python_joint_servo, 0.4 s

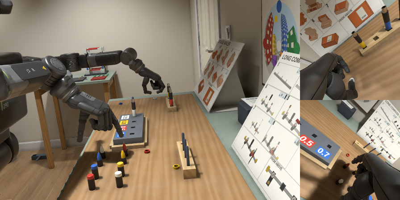R joints 109 59 -99 137 59 -79 82, 414 -187 80, 1 0 -100, 100 0 1, 72, tips 15 -12 123, 16 106 123, 6 44 74, -10 40 66, -21 39 60. L joints 85 69 -77 86 74 -57 19, 574 443 39, 0 0 -100, -100 0 0, 11, tips 17 -28 107, 17 -65 107, 6 -43 73, -10 -41 64, -22 -39 58. Torso joints 232. Base. Camera 581 -996 371, -2 97 -24, 100 0 -10
right.servo_j([1.909, 1.031, -1.731, 2.392, 1.034, -1.386, 1.428])
right.gripper.move(0.072)
right.move_thumb(0.015, -0.012, 0.123)
right.move_index(0.016, 0.106, 0.123)
right.move_middle(0.006, 0.044, 0.074)
right.move_ring(-0.010, 0.040, 0.066)
right.move_little(-0.021, 0.039, 0.060)
left.servo_j([1.476, 1.203, -1.349, 1.493, 1.297, -0.989, 0.338])
left.gripper.move(0.011)
left.move_thumb(0.017, -0.028, 0.107)
left.move_index(0.017, -0.065, 0.107)
left.move_middle(0.006, -0.043, 0.073)
left.move_ring(-0.010, -0.041, 0.064)
left.move_little(-0.022, -0.039, 0.058)
torso.move(0.232)
base.move(0.000, 0.000, 0.000)

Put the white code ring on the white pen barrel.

right.move_index(0.015, 0.106, 0.123)
right.move_middle(0.006, 0.043, 0.074)
left.servo_j([1.447, 1.201, -1.349, 1.446, 1.314, -0.948, 0.291])
left.gripper.move(0.015)
left.move_thumb(0.017, -0.025, 0.106)
left.move_index(0.017, -0.068, 0.107)
left.move_middle(0.006, -0.043, 0.074)
left.move_ring(-0.010, -0.041, 0.066)
left.move_little(-0.021, -0.039, 0.059)
